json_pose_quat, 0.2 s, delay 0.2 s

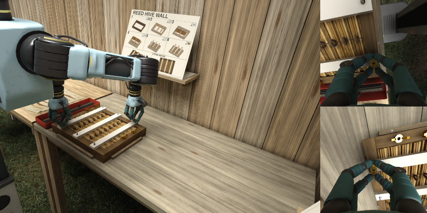R 511 -117 80, 0 0 -100, -99 16 0, 1, tips 19 -9 131, 19 8 131, -19 9 131, -19 -9 131. L 247 117 80, 0 0 -100, -99 15 0, 1, tips 19 7 131, 19 -10 131, -19 -7 131, -19 10 131. Base. Camera -219 -768 633, 74 50 -44, 59 -81 7
{"right": {"position": [0.511, -0.117, 0.080], "rotation": [0.001, -0.648, 0.762, 0.001], "gripper": 0.001, "thumb": [0.019, -0.009, 0.131], "index": [0.019, 0.008, 0.131], "middle": [-0.019, 0.009, 0.131], "ring": [-0.019, -0.009, 0.131]}, "left": {"position": [0.247, 0.117, 0.080], "rotation": [0.002, -0.651, 0.759, 0.000], "gripper": 0.001, "thumb": [0.019, 0.007, 0.131], "index": [0.019, -0.010, 0.131], "middle": [-0.019, -0.007, 0.131], "ring": [-0.019, 0.010, 0.131]}, "base": [0.000, 0.000, 0.000]}

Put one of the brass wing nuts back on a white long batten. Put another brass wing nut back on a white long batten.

{"right": {"position": [0.511, -0.118, 0.078], "rotation": [0.002, -0.648, 0.761, 0.002], "gripper": 0.016, "thumb": [0.019, -0.016, 0.131], "index": [0.019, 0.017, 0.131], "middle": [-0.019, 0.016, 0.131], "ring": [-0.019, -0.016, 0.131]}, "left": {"position": [0.247, 0.117, 0.079], "rotation": [0.001, -0.651, 0.759, 0.000], "gripper": 0.016, "thumb": [0.019, 0.016, 0.131], "index": [0.019, -0.016, 0.131], "middle": [-0.019, -0.016, 0.131], "ring": [-0.019, 0.016, 0.131]}}
